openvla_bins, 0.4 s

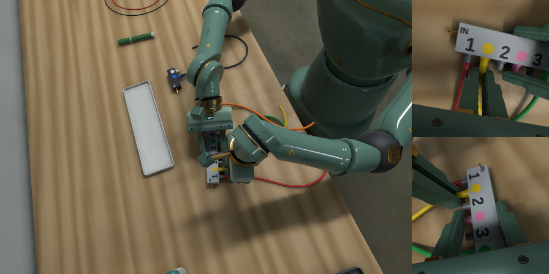R 21 48 694, 11 95 29, -99 9 9, 40. L 59 81 678, -16 38 91, -3 -92 38, 6. Camera 676, -11 -37 -92

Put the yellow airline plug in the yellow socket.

128 128 128 128 128 128 70 128 127 128 128 128 128 50
